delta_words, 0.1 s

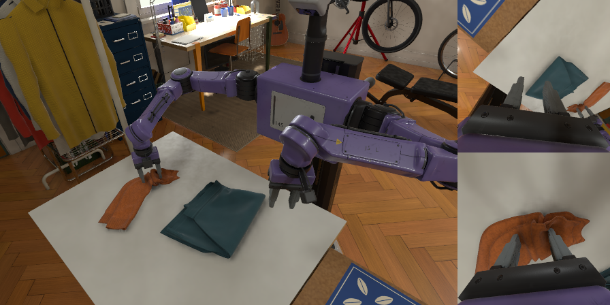R -347 745 845, 0 100 0, 93 0 36, 56. L 106 534 494, -13 99 11, -99 -13 2, 40. Base. Camera 1567, -3 60 80, 100 5 0

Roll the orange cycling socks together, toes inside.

R down 2 L right 0 B500500500
